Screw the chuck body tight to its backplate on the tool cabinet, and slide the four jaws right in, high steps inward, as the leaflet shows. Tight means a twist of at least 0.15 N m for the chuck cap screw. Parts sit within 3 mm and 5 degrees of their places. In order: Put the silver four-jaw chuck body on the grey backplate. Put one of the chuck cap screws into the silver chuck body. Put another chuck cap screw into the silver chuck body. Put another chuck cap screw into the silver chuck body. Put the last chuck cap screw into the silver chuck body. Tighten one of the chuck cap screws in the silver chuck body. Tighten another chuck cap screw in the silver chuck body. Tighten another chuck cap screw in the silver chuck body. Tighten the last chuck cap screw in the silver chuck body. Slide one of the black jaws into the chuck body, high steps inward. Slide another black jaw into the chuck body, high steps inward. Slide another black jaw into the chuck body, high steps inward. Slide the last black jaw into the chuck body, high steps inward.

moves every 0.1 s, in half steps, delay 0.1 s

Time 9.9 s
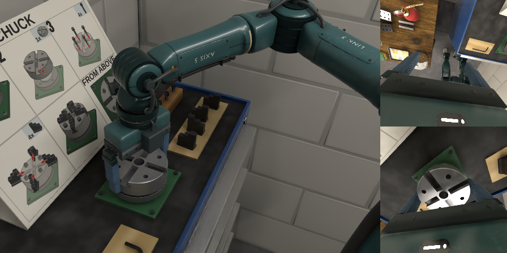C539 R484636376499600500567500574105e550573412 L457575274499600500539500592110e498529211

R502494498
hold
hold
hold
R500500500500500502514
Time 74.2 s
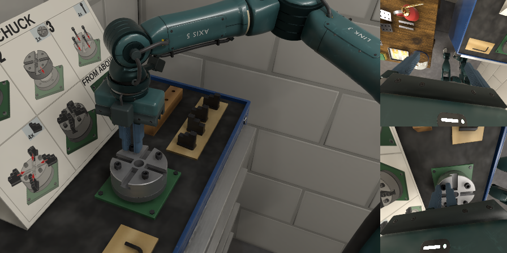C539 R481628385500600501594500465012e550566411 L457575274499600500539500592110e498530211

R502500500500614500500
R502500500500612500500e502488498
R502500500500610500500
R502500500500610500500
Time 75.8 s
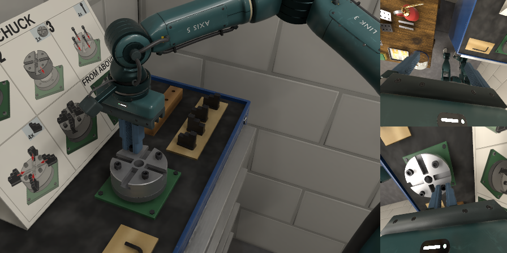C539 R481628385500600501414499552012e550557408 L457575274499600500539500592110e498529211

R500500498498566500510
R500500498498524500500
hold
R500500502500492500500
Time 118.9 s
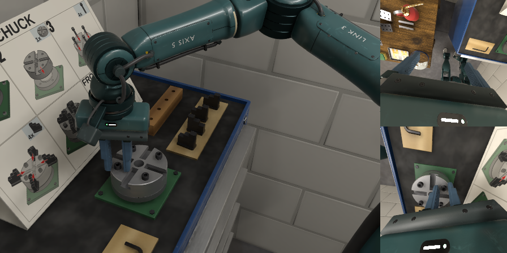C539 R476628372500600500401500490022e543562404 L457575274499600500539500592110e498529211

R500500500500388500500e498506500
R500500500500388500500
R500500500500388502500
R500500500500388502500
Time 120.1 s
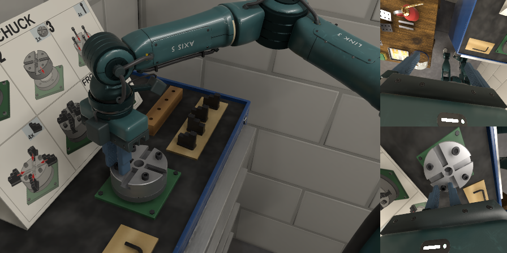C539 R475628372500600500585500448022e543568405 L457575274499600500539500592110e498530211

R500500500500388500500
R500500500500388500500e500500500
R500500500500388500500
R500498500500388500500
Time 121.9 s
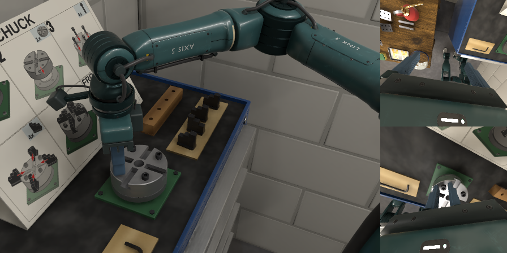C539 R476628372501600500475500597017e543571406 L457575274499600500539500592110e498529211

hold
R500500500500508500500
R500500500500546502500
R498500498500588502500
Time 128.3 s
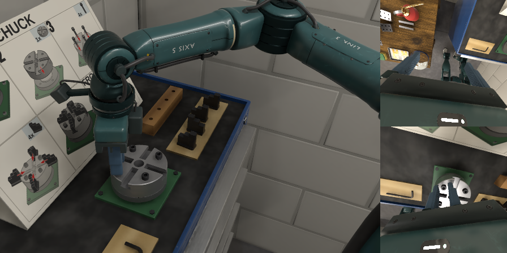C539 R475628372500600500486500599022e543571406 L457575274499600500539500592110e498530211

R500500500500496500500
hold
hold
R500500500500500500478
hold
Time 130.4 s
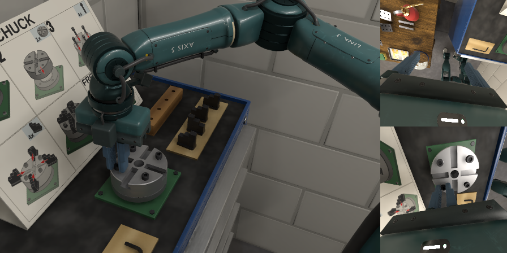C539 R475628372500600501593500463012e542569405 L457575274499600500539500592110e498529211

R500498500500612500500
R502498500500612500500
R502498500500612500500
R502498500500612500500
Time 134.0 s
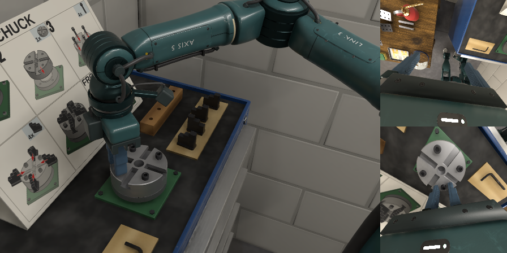C539 R475628372500600501557500418022e542567405 L457575274499600500539500592110e498530211

R500500500500388500500
R500500500500388500500e502502502
R500500500500388500500
R500500500500390500500
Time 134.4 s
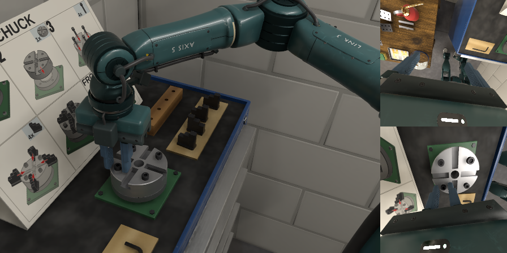C539 R475628372500600501599500487022e543569405 L457575274499600500539500592110e498530211

R500500500500388500500
R500500500500388500500
R500500500500388500500
R500500500502388500500e498498498
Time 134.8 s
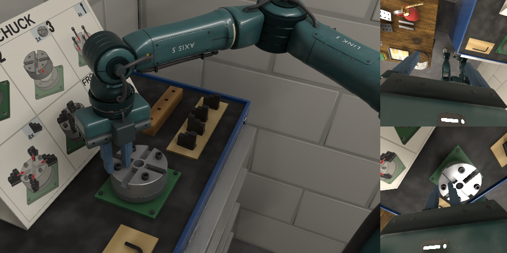C539 R475628372500600500577500564022e543570406 L457575274499600500539500592110e498530212

R500500500502388500500
R500500500500386498500
R500500500500396498500
R500500500500434500500
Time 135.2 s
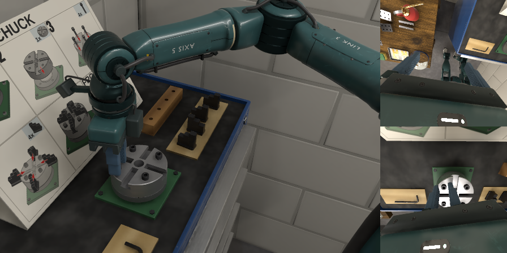C539 R475628372500600501504499600022e542571405 L457575274499600500539500592110e498530211

hold
hold
R500500500500500500500
hold
R500500500500500500478
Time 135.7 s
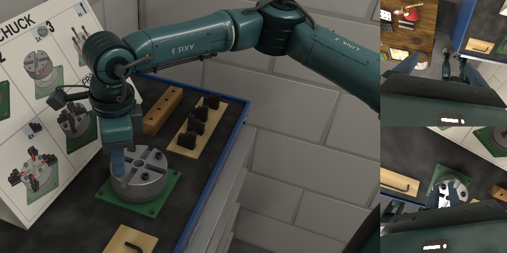C539 R475628372500600501475499597022e542572406 L457575274499600500539500592110e498530211

hold
hold
hold
R500500500500508500500
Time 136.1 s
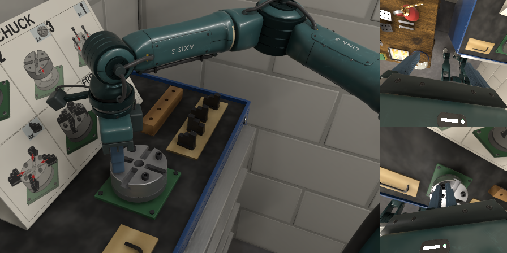C539 R475628372500600501475499597011e542572406 L457575274499600500539500592110e498530211

R500500500500546500500
R500500500500588500500
R500500500500608500500
R500500500500612500500e502490500
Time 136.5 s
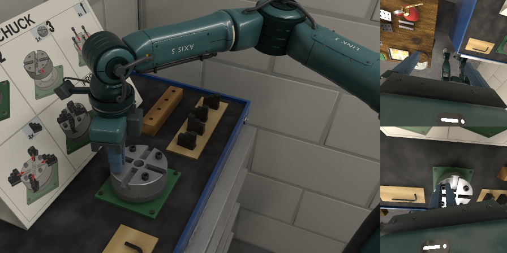C539 R475628372500600501518499598010e542571406 L457575274499600500539500592110e498530211

R500500500500614500500
R500500500500612500500
R500500500500612500500
R500500500500614500500
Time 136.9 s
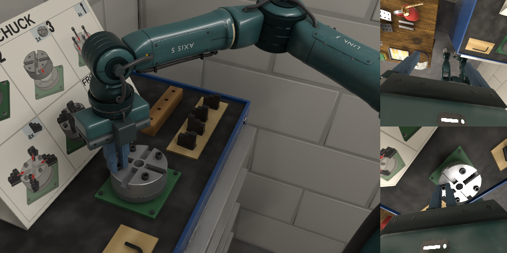C539 R475628372500600501585499552010e542570405 L457575274499600500539500592110e498530211

R500500500500612500500
R500500500500612500500e500488498
R500500500500612500500
R500500500500614500500
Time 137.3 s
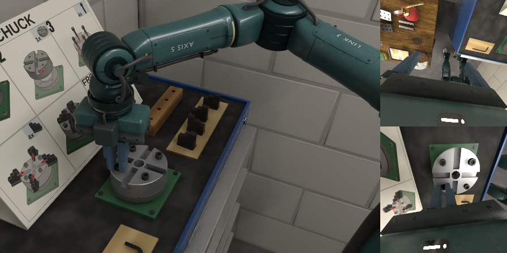C539 R475628372500600501596500472010e542569405 L457575274499600500539500592110e498530211

R500500500500614500500
R500500500500614500500
R502500500500612500500
R502500500500612500500
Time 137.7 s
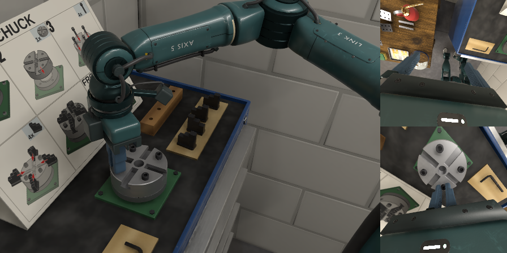C539 R475628372500600500544500410010e542567405 L457575274499600500539500592110e498530211

R500500500500616500500e502486498
R500500500500608500500
R500500500500568500500
R500500500500524500500
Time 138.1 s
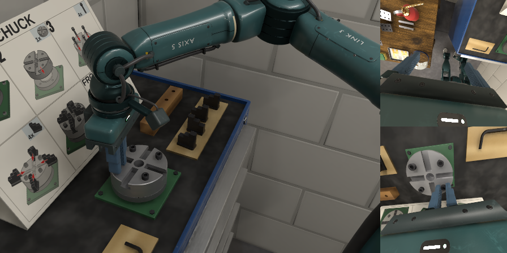C539 R475628372500600500468500405012e543565405 L457575274499600500539500592110e498530211

hold
hold
R500500500500544500500
R500500500500584500500
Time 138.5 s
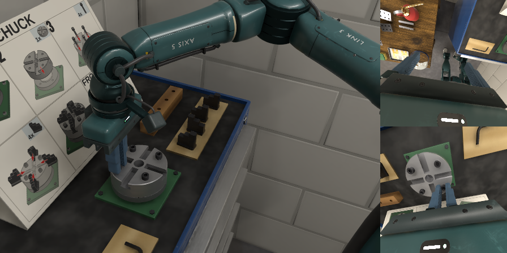C539 R475628372500600500460500408011e543565405 L457575274499600500539500592110e498530211

R500500500500562500500
R500500500500526500500
hold
hold
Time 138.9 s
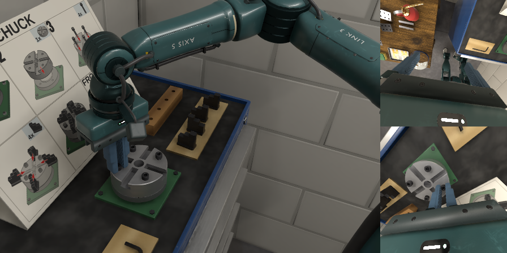C539 R475628372500600500430500429011e543565404 L457575274499600500539500592110e498530211

R500500500500546500500
R500500500500584500500
R500500500500564500500
hold
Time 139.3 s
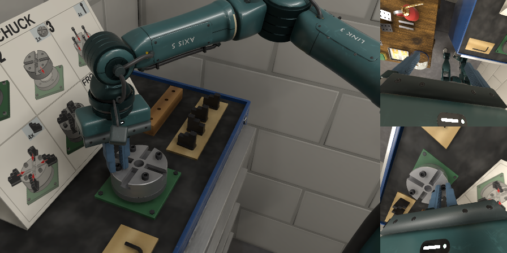C539 R475628372500600500409500459012e543564404 L457575274499600500539500592110e498530211

R500500500500504500500
hold
R500500500500502500514
R500500500500502500510
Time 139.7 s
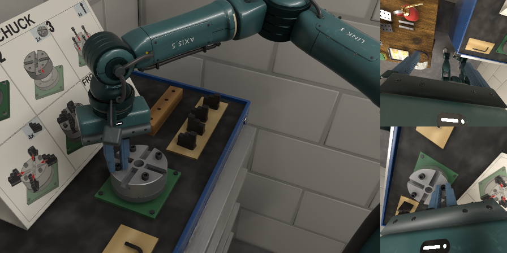C539 R475628372500600500407500463013e543564404 L457575274499600500539500592110e498530211

R500500500500500500500
hold
R500498500500492500500
R500492500500456500500
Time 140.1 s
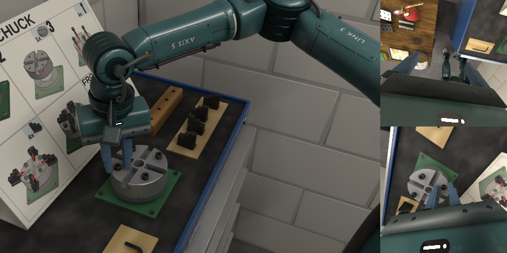C539 R475628372500600501407500462022e543564404 L457575274499600500539500592110e498530211

R500484500500418500500
R500482500500400500500e502494500
R502482502500394500500
R506486503500394500500
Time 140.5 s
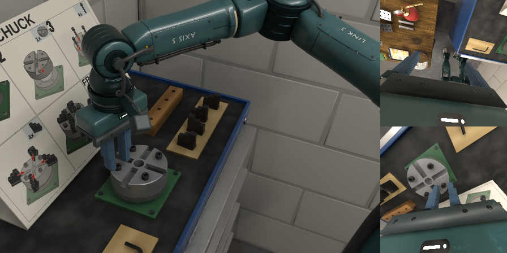C539 R475625372500600500444500417022e543564404 L457575274499600500539500592110e498530211

R513490507500394500500
R519496508500396500500
R523498510500394500500
R525500512500394500500
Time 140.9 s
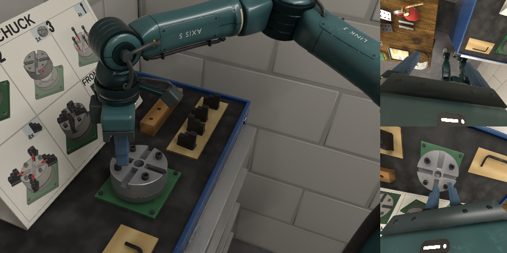C539 R479623373500600500519500402022e545564406 L457575274499600500539500592110e498530211

R525500512500396500500e522500518
R525500512500394500500
R525500512500394500500
R527502511502396500500
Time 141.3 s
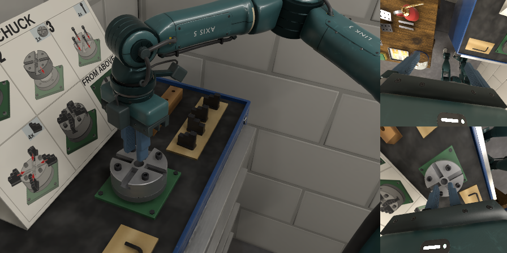C539 R484623376500600500583500444022e550565410 L457575274499600500539500592110e498529211

R525500512500396500500
R525500512500394498500
R525500512500394500500e519502512
R523502510500396500500
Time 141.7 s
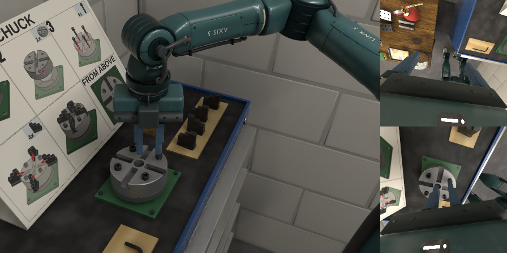C539 R490623378500600501598500519022e555568414 L457575274499600500539500592110e498529211

R519502508500396500500
R513508505500396500500
R504512504502396500500
R502514502502394498500e502506502
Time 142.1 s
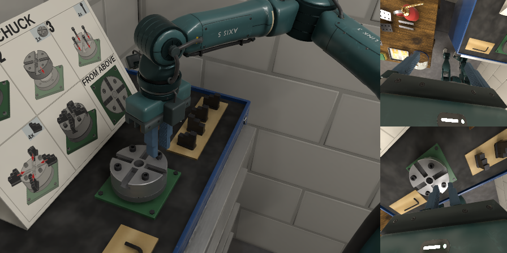C539 R493624379500600500557500582022e559569416 L457575274499600500539500592110e498529211

R500514500500396498500e500502500
R498514500500402500500
R500514500500414500500
R500508500500446500500
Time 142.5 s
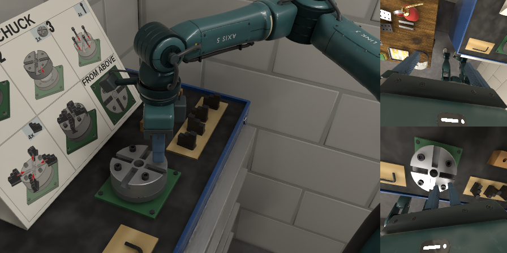C539 R493627380500600501487500599022e558571417 L457575274499600500539500592110e498530212

R500502500500480500500
hold
hold
R500500500500500500478
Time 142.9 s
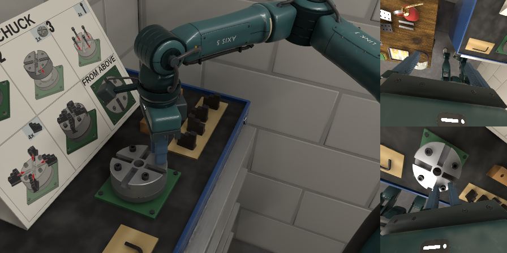C539 R493628380500600500471500596022e558572417 L457575274499600500539500592110e498530212

hold
hold
hold
R500500502500508500500
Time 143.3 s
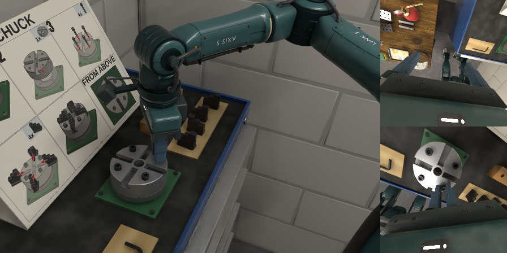C539 R493628379500600500471500596012e558572417 L457575274499600500539500592110e498530211

R500500500500548500500
R500500500500588500500
R502500500500606500500
R502500500500612500500e502490500
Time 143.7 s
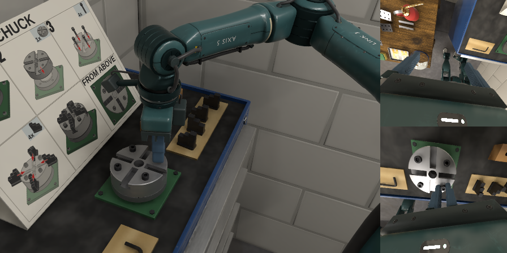C539 R493628379500600500514500599012e558572417 L457575274499600500539500592110e498530212

R502500500500612500500
R500500500500612500500
R500500500500612500500
R502500500500612500500
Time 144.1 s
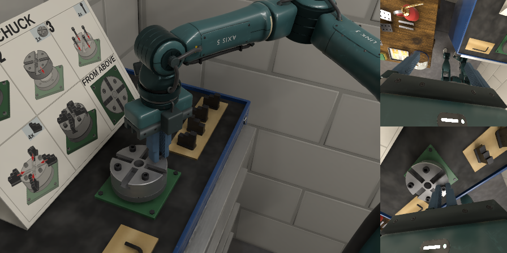C539 R493628379500600501583500556012e558570417 L457575274499600500539500592110e498530212

R502500500500610500500
R502500500500612500500e502490500
R500500500500612500500
R500500500500612500500
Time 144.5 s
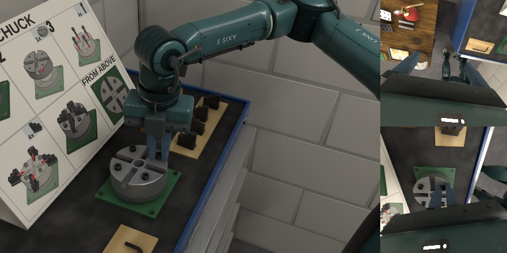C539 R493628379500600501597500478012e559570416 L457575274499600500539500592110e498530211

R500500500500612500500
R502500500500612500500
R502500500500612500500e502490500
R500500500500612500500
